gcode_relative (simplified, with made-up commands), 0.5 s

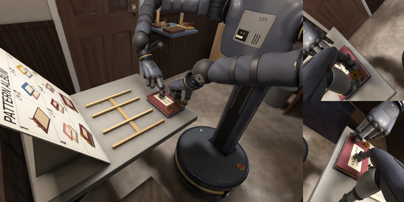R 454 -154 36, 2 5 -100, -4 100 5, 96, tips 15 -12 123, 24 106 124, 6 106 125, -10 41 66, -21 39 60. L 416 -13 43, 0 0 -100, 11 99 0, 18, tips 15 -30 124, 23 -63 126, 6 -62 126, -10 -42 56, -22 -42 51. Base. Camera 800 366 451, -42 -67 -61, -86 51 4

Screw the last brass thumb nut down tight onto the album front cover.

T1 G91 G1 X0.0 Y0.0 Z0.0 A0.0 B0.0 C0.0 S88.2
T2 G91 G1 X0.0 Y0.2 Z0.0 A0.2 B-0.2 C-46.5 S3.2
